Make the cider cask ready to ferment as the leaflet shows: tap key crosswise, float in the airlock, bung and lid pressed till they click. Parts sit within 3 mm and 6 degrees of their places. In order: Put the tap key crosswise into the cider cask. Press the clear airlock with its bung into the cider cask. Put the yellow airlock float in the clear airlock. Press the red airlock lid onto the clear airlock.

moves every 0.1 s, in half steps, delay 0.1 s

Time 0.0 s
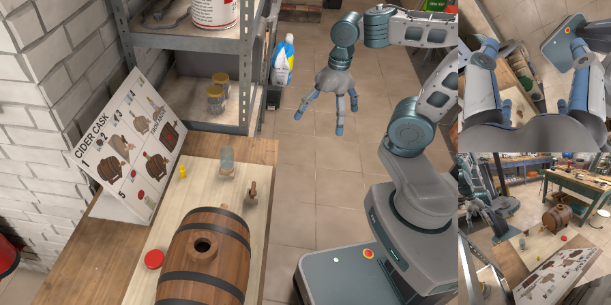C546 R573658447500600500520500402160t500407658i593500658m500593658r407500658e634580410

hold
R500494500
R500480500e500482500
R500464500e500464500
R500454500e500456500
R500450500e501458498
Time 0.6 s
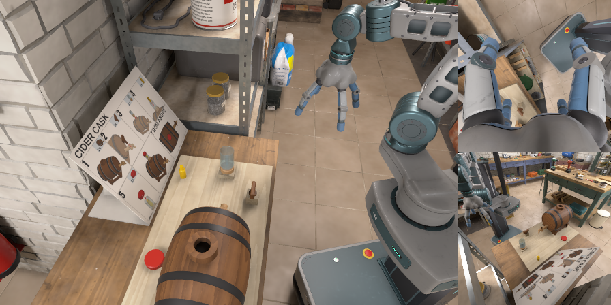C546 R573652447500600500520500402160t500407658i593500658m500593658r407500658e634576410

R500452500e500458500
R500462500e499458502
R500478500e499462502
hold
hold
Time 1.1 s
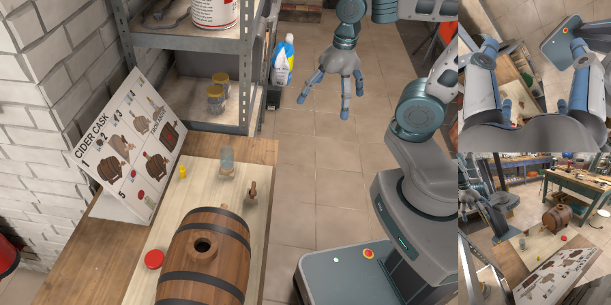C546 R573643447500600500520500402160t500407658i593500658m500593658r407500658e634565410

hold
hold
hold
B504500500
B516500500
B530500500
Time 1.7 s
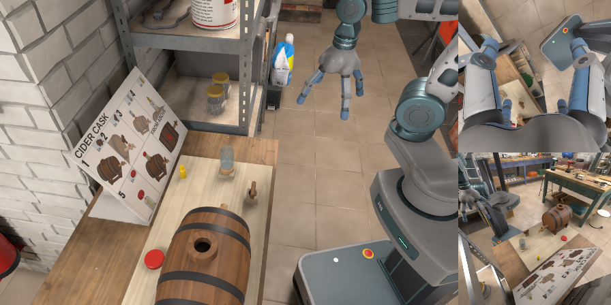C546 R573643447500600500520500402160t500407658i593500658m500593658r407500658e634565410

B535500500
B529500500
B516500500
hold
hold
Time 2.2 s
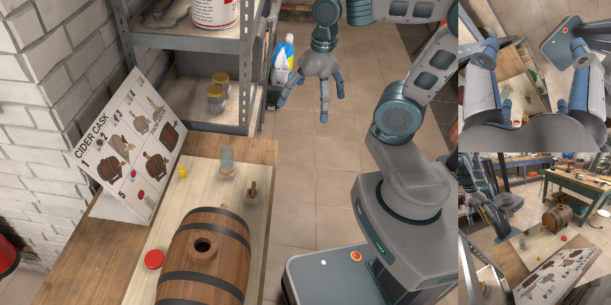C546 R558643444500600500520500402160t500407658i593500658m500593658r407500658e619565407

hold
hold
R490508486500506500500t500509500i491500500m500491500r509500500
R478518472500514500500t500512500i488500500m500488500r512500500
R460530455500524500500t500511500i489500500m500489500r511500500
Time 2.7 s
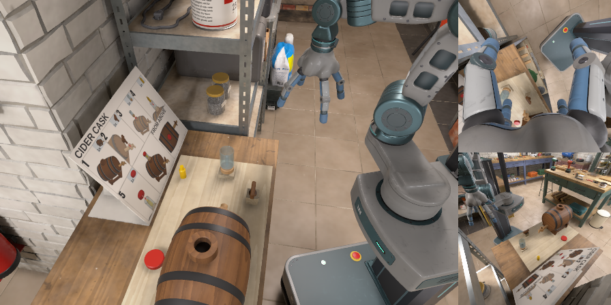C546 R558643443500600500518500402160t500409658i591500658m500591658r409500658e619565407

R451538443500534500500t500511499i490500499m500490499r510500499
R447540438500542500500t500511500i489500500m500490500r510500500
R447540438500546500500t500511500i489500500m500489500r511500500
R450538440499548502500t500512500i489500500m500489500r511500500
R451536443499548502500t500511500i489500500m500489500r511500500
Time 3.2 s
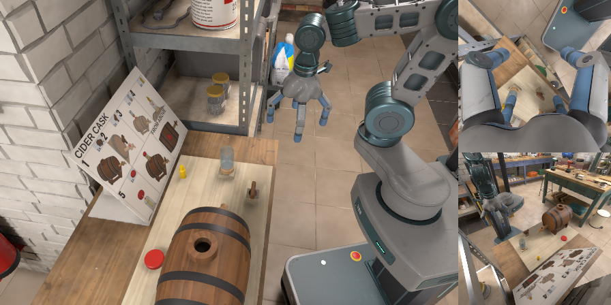C546 R545653428501600501486501401125t500429658i573500658m500573658r427500658e610565408

R453536444499546502500t500511500i489500500m500489500r511500500
R453536444499546502500t500512500i489500500m500489500r511500500
R451538443499546502500t500512500i489500500m500489500r511500500
R450538440500548500500t500512500i488500500m500488500r512500500
R447540438500546500500t500512500i488500500m500488500r512500500
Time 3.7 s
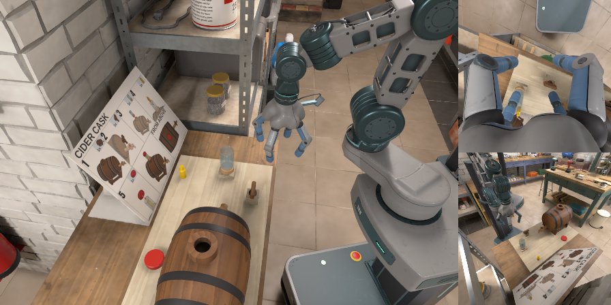C546 R532663413500600500445500416089t500448658i556500658m500557658r443500658e596564406

R445542437499544502500t500512500i488500500m500488500r512500500
R450538440499536502500t500511500i487500500m500487500r513500500
R457532449499526502500t500506500i488500500m500488500r513500500
R469524464499514502500t500504498i493500498m500493498r507500498
R480516475t500514495i480500493m500480493r520500493
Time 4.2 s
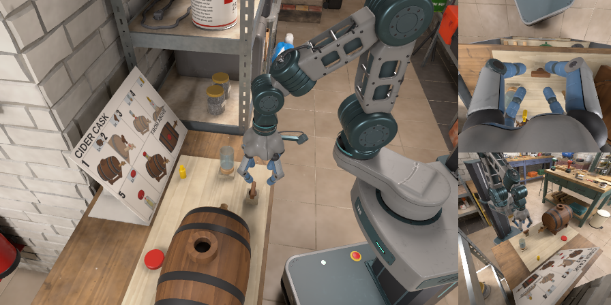C546 R519674397501600500419501441054t500465658i538500658m500538658r462500658e575564400

R490508486t500504499i493500498m500493498r507500498
R494504494t500507498i487500496m500487496r513500496
R497502498t500492502i508500503m500508503r492500503
Rt500493502
R498500499
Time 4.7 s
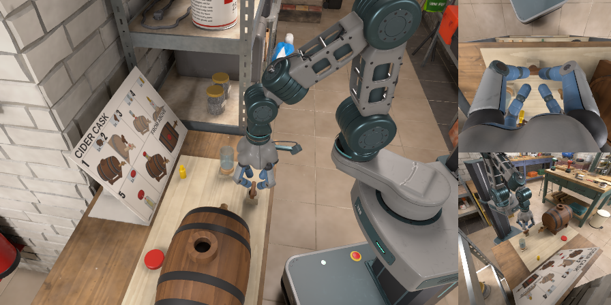C546 R516676394500600500418500443032t500473655i524500654m500525654r476500654e571564398

Rt500498501
Rm500501501
hold
R500502500t500504500i496500500m500496500r504500500
R498514503
R496530510500498500500t500501500i499500500m500499500r501500500
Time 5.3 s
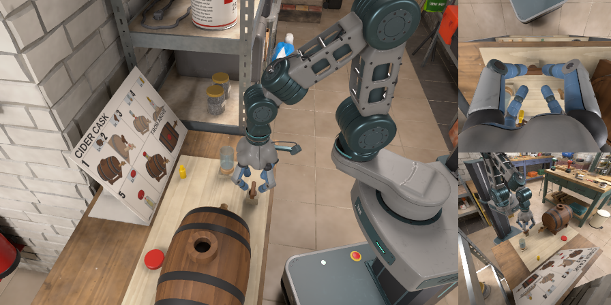C546 R516677394500600500418500443044t500469657i532500657m500532657r468500657e570564398

R496542510t500503499i496500499m500495499r504500499
R497546505t500499500i501500500m500501500r499500500
R499540502t500503499i495500498m500495498r505500498
R500528500t500507498i490500497m500490496r510500497
R500514500t500509497i486500495m500486495r514500495
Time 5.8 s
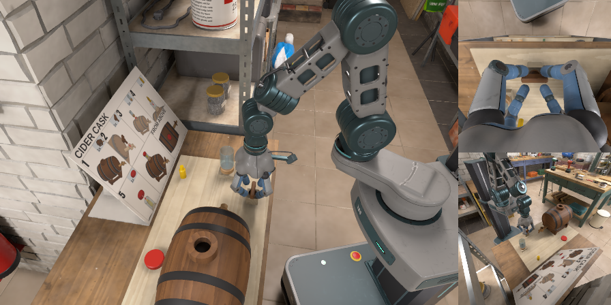C546 R515687395500600500418500442037t500471656i528500656m500528656r472500656e561566398

Rt500507498m500489496r511500496
Rt500494503i508500504m500508504r492500504
Rt500492504i512500505m500512505r488500505
Rt500492503i512500505m500513505r487500505
Rt500505500i497500501m500497501r503500501
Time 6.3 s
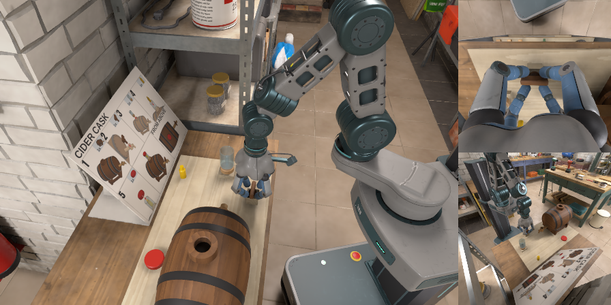C546 R515688395500600500418500442037t500471658i528500657m500528657r473500657e560567398

Rt500513500i487500500m500487500r512500500
Rt500513499i485500499m500486499r514500499
Rt500503499i494500498m500495498r505500498
Rt500507495i488500493m500488493r513500493
R500500500t500515491i478500486m500477486r523500486
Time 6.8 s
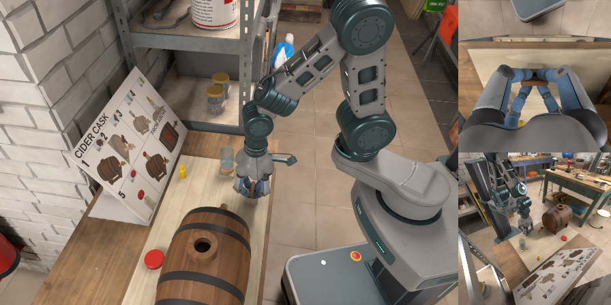C546 R515688395500600500418500442020t500480658i520500658m500520658r480500658e560567398

Rt500519490i472500483m500472483r528500483
Rt500517491i474500484m500474484r526500484
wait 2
R500484500500494500500
R500466500500486500500
R500454500500470500500
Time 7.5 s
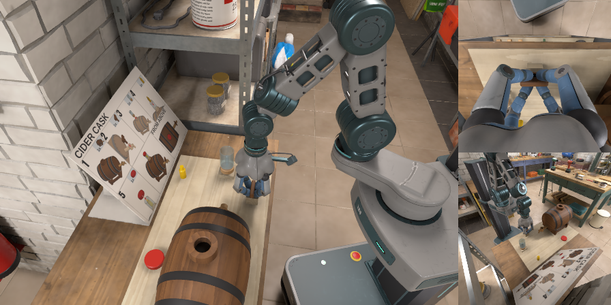C546 R515687395500600500419500441015t500483656i517500656m500518656r482500656e561566398

R498450496500454500500
R490452489501444498500
R485456483501440498500
R479464477500438500500
R477470473500438500500
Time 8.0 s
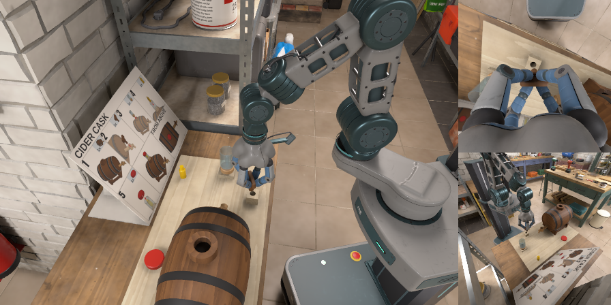C546 R513675393500600500450500413015t500483656i517500656m500518656r482500656e569565399

R476474471500438500500
R473478468500438500500
R473482468500438500500
R471486467500438500500
R467490462500438500500
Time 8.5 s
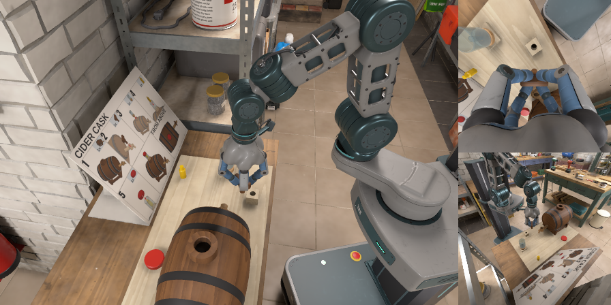C546 R506668385500600500506500400015t500483656i517500656m500517656r483500656e567565397

R464492460500440500500
R461498456500448500500
R461502456500458500500
R467502462499476502500
R478502474499492502500
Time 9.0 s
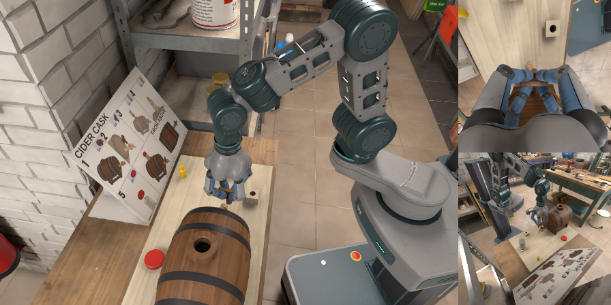C546 R497666374501600500554500416015t500483656i517500656m500517656r483500656e558567391

R488502485
R493502493
hold
R498500499
hold
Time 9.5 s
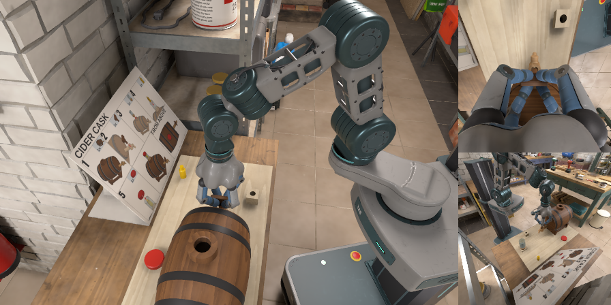C546 R493667371500600500557500418015t500483656i517500656m500517656r483500656e554568389

hold
Rt500515492i475499485r526499484
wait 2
R500504500
R500508500500498500500
R500510500
R500510500
R500512500i475499485m499475485r526499484
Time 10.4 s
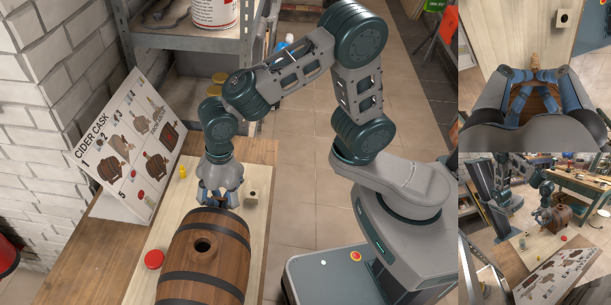C546 R493668370500600500558500418015t500483656i517500656m500517656r483500656e554568389

R500512500i475499485m499475485r526499484
R500512500i475499485m499475485r526499484
R500512500i475499485m499475485r526499484
R502512501i475499485m499475485r526499484
R502512501i475499485m499475485r526499484
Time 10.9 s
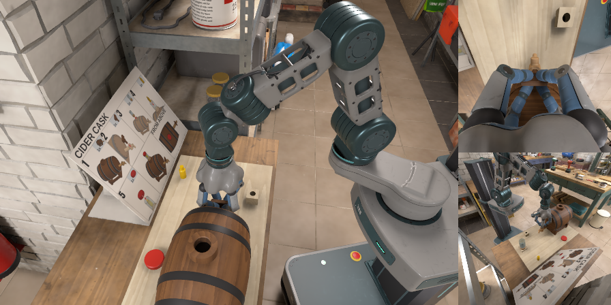C546 R493672370500600500558500418015t500483656i517500656m500517656r483500656e552569388

R500510500i475499485m499475485r526499484
R500510500i475498485m499475485r526499484
R500512500i475498485m499475485r526498484
R500512500i475498485m499475485r526498484
R500510500i475498485m499475485r526498484
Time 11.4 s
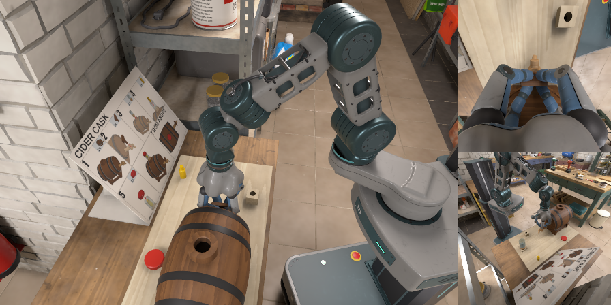C546 R493675370500600500558500418015t500483656i517500656m500517656r483500656e551570388

R500508500i475498485m499475485r526498484
Ri475498485m499475485r526498484
Ri475498485m499475485r526498484
Ri475498485m499475485r526498484
Ri476498485m499476485r525498484
Rt500507497i488499494m499488494r513499494
R500504500t500499500i501500500m500501500r499500500
R500502500t500498500i502500500m500502500r498500500
Rt500496500i504500500m500504500r496500500
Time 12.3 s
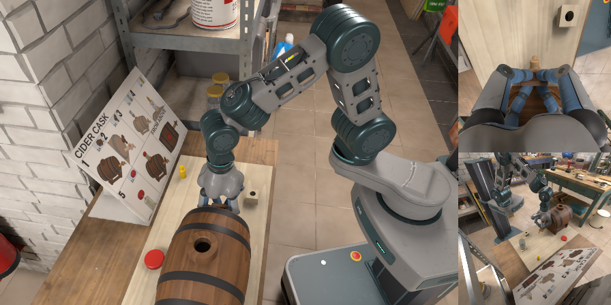C546 R493676370500600500558500418018t500481656i519500656m500519656r481500656e550570388

R500500500t500488500i512500500m500512500r488500500
R500498500t500473500i527500500m500526500r474500500
R501486503t500478501i523500501m500522501r478500501
R501468506t500489501i513500501m500513501r487500501
R501454517i503500500m500503500r497500500e525492521
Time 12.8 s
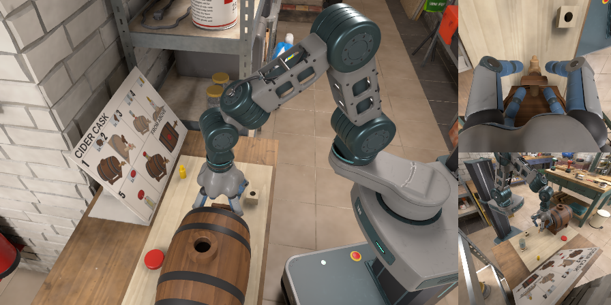C546 R493674371500600500558500418067t500456657i543500657m500542657r458500657e551570388

R503446533
R505452560
R506466584
R504484602
R504500609
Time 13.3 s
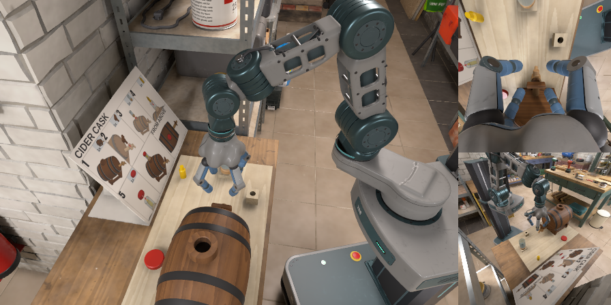C546 R494663386500600500558500418068t500456657i544500657m500543657r457500657e559567395

R504514609
R504522606
R504524598
R503522585
R503516563
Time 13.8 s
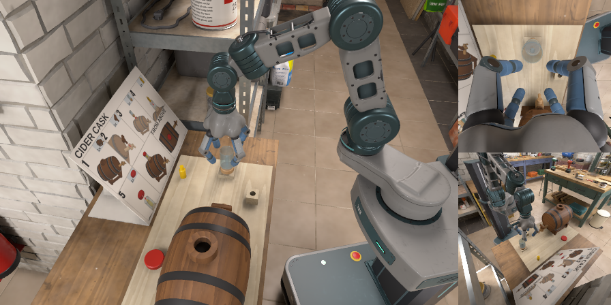C546 R495667413500600499558499418068t500456657i544500657m500543657r457500657e559569406

R501510543
R500506526
R500504514
R502502508
hold
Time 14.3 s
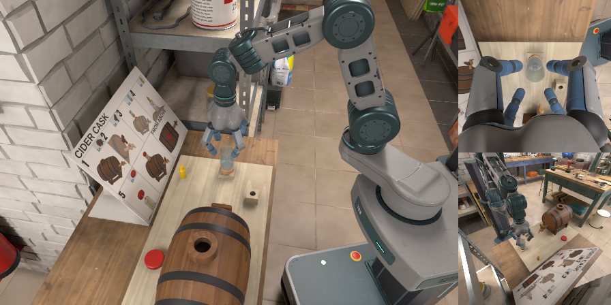C546 R495669422500600499558500418068t500456657i544500657m500543657r457500657e558570411

hold
hold
R500514500t500501500
R502530501t500504499i495500499m500495499r505500499
R502540501t500503500i496500500m500497500r503500500
R500540500t500503499i495500499m500496499r505500499
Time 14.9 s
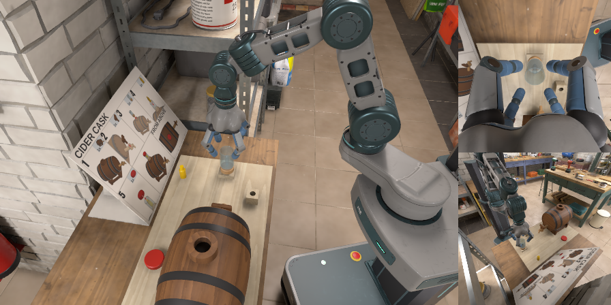C546 R496672423500600500558500418065t500458657i543500657m500542657r458500657e557571411

R501532498t500499501i501500501m500501501r499500501
R501522498t500503499i495500499m500495499r505500499
R500512500t500499501i501500501m500501501r499500501
Rt500504499i495500499m500495499r505500499
Rt500499501i502500501m500502501r498500501
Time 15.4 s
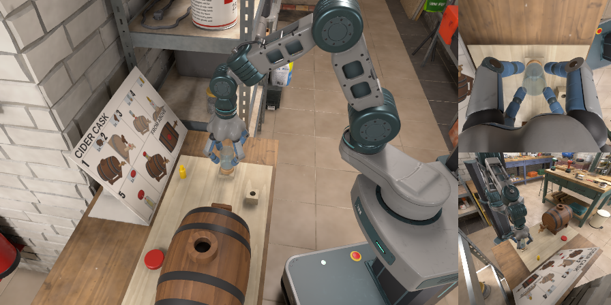C546 R496680422500600500558500418058t500461657i538500657m500538657r462500657e554573412

hold
Rt500505501i496500501m500496501r504500501
Rt500512500i488500500m500489500r512500500
Rt500513500i488500500m500488500r512500500
Rt500504499i495500499m500495499r505500499
Rt500512494i480500491m500481491r519500491
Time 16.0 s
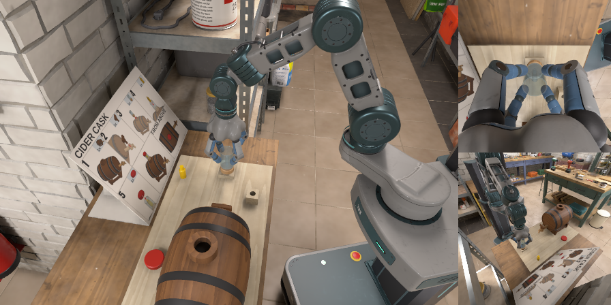C546 R496680423500600500558500418041t500470658i530500658m500531658r470500658e554573412

Rt500524487i464500479m500464479r536500479
Rt500530482i456500469m500456470r544500469
Rt500529483i456500470r543500470
Rt500528484
Rr543500471
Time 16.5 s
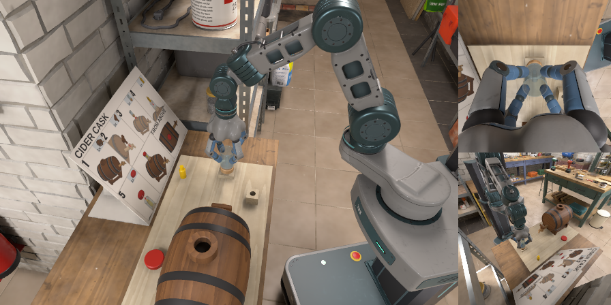C546 R496680423500600500558500418037t500473656i528500657m500529657r472500657e554573412

hold
R500496500
R500482500
R499464497
R499442483
R496430465
R494424442
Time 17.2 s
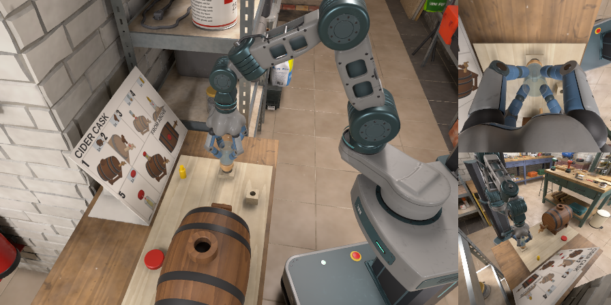C546 R496673421500600500558500418037t500473656i528500657m500529657r472500657e557571411

R492426426
R491430416
R489432413
R489436410
R490438408
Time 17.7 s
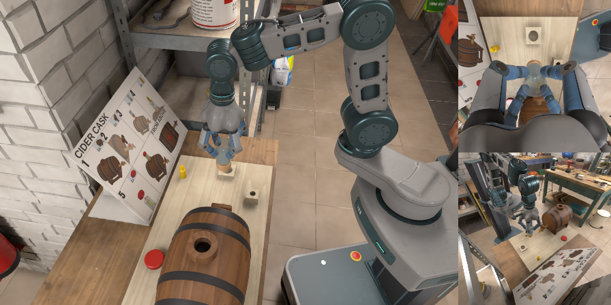C546 R494653402499600500558500418037t500473656i528500657m500529657r472500657e563566402

R490440408e495500471
R490442408e489502472
R490444408
R489446405
R490448404
